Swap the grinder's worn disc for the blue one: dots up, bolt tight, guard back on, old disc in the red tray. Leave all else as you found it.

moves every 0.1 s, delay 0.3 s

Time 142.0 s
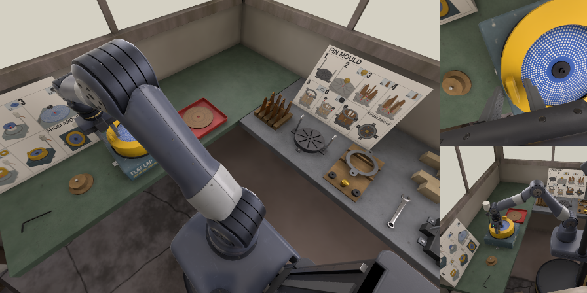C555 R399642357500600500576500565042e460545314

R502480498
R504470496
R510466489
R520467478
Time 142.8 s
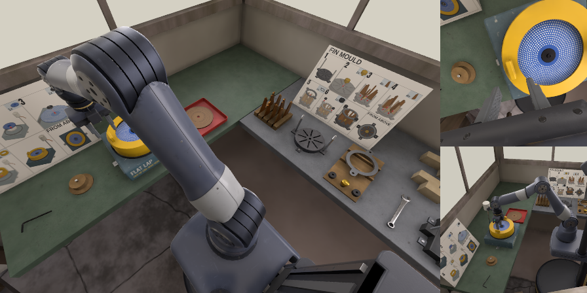C555 R404626350500600501576500565045e471535305

R501499499
hold
hold
hold
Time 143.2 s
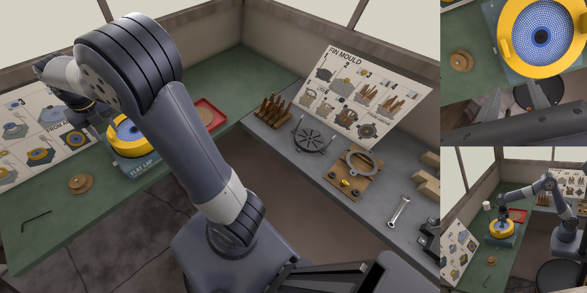C555 R408622346500600500576500565045e474533303

hold
hold
hold
hold
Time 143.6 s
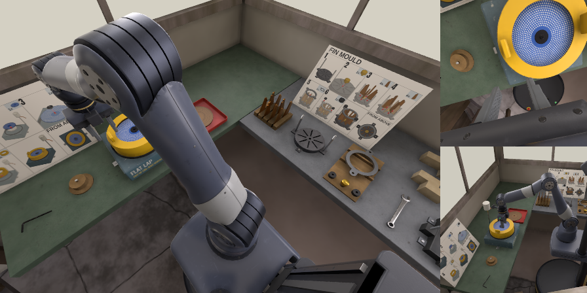C555 R408622346500600500576500565045e474533303

hold
hold
hold
hold
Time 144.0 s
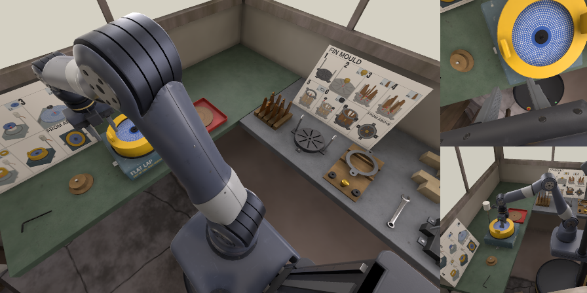C555 R408622346500600500576500565045e474533303

done
